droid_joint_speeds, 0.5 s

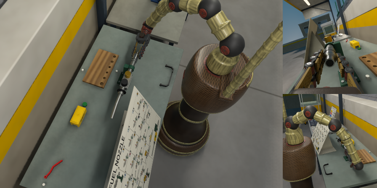R joints 35 65 43 50 61 101 -145, 544 -70 170, 7 100 0, 96 -7 -27, 35. Torso joints 423. Base. Camera 406 936 1556, 2 -46 -89, -97 -23 9

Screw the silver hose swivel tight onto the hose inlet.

[-0.01, 0.11, -0.26, 0.22, -0.01, -0.02, 2.18, 0.81, 0.000, 0.000, 0.000, 0.000]
